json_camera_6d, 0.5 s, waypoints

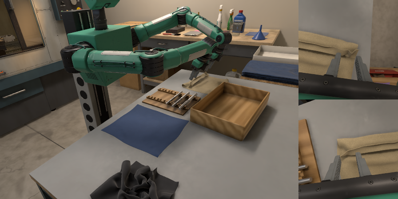R 261 -134 1148, -24 71 67, 66 -38 64, 34. L 385 -208 1265, -23 70 67, 66 -39 63, 34. Base. Camera 514, -6 -88 -48
{"right": {"position": [0.261, -0.134, 1.148], "rotation": [-0.707, -0.597, 0.379, 0.665, -0.380, 0.643], "gripper": 0.034}, "left": {"position": [0.385, -0.208, 1.265], "rotation": [-0.712, -0.591, 0.379, 0.665, -0.394, 0.635], "gripper": 0.034}, "base": [0.000, 0.000, 0.000]}

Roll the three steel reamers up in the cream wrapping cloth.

{"right": {"position": [0.248, -0.141, 1.167], "rotation": [-0.737, -0.385, 0.556, 0.675, -0.378, 0.634], "gripper": 0.039}, "left": {"position": [0.365, -0.209, 1.275], "rotation": [-0.734, -0.385, 0.560, 0.679, -0.385, 0.625], "gripper": 0.040}, "base": [0.000, 0.000, 0.000]}
